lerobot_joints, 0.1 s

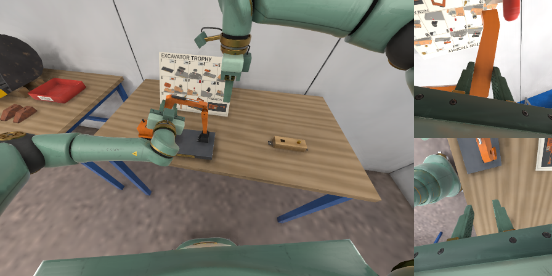R joints 116 21 -98 84 -108 111 -53, 509 -87 309, 0 1 -100, 98 -19 0, 35. L joints 77 33 -100 116 11 -108 -68, 569 115 229, 100 3 -4, -2 92 40, 31. Torso joints 344. Base. Camera 140 -4 555, 63 -3 -78, -5 -100 0
{"right_j1.pos": 116.1, "right_j2.pos": 21.5, "right_j3.pos": -97.7, "right_j4.pos": 84.1, "right_j5.pos": -108.0, "right_j6.pos": 110.9, "right_j7.pos": -53.1, "right_grip.pos": 32, "left_j1.pos": 76.5, "left_j2.pos": 32.8, "left_j3.pos": -100.3, "left_j4.pos": 116.1, "left_j5.pos": 11.4, "left_j6.pos": -107.8, "left_j7.pos": -68.4, "left_grip.pos": 28, "t1.pos": 344.3, "forward.pos": 0.0, "left.pos": 0.0, "turn_left.pos": 0.0}

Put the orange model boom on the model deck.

{"right_j1.pos": 116.1, "right_j2.pos": 21.5, "right_j3.pos": -97.7, "right_j4.pos": 84.1, "right_j5.pos": -107.9, "right_j6.pos": 110.9, "right_j7.pos": -53.1, "right_grip.pos": 32, "left_j1.pos": 75.8, "left_j2.pos": 32.2, "left_j3.pos": -100.7, "left_j4.pos": 114.9, "left_j5.pos": 10.4, "left_j6.pos": -107.5, "left_j7.pos": -67.8, "left_grip.pos": 19, "t1.pos": 344.3, "forward.pos": -0.2, "left.pos": 0.3, "turn_left.pos": 0.0}
